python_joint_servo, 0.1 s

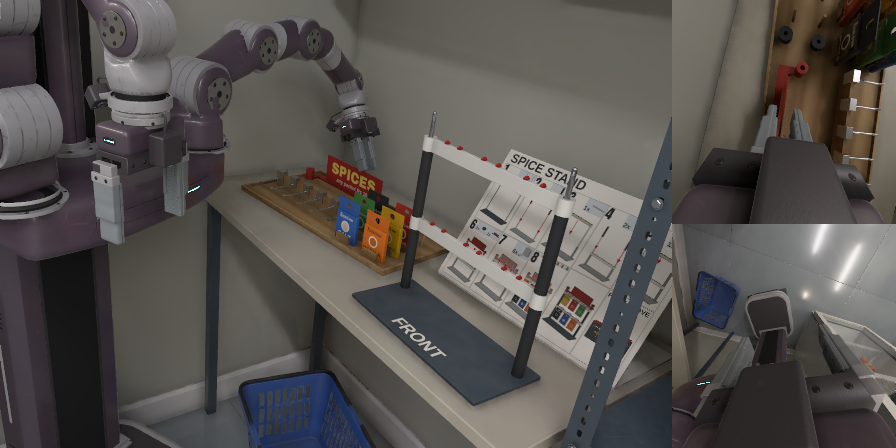R joints 0 -4 1 136 1 46 -1, 297 -185 283, 1 1 -100, 0 -100 -1, 94. L joints 86 65 9 50 -149 -70 58, 206 690 106, 46 -22 -86, -39 -92 2, 22. Torso joints 725. Base. Camera 795 -683 601, -40 82 -41, 88 47 10
right.servo_j([0.002, -0.074, 0.025, 2.376, 0.013, 0.809, -0.010])
right.gripper.move(0.094)
left.servo_j([1.493, 1.139, 0.160, 0.872, -2.608, -1.229, 1.004])
left.gripper.move(0.022)
torso.move(0.725)
base.move(0.000, 0.000, 0.000)

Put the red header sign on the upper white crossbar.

right.servo_j([0.002, -0.073, 0.025, 2.376, 0.011, 0.808, -0.009])
left.servo_j([1.497, 1.150, 0.157, 0.862, -2.610, -1.226, 1.003])
base.move(0.000, 0.000, 0.001)
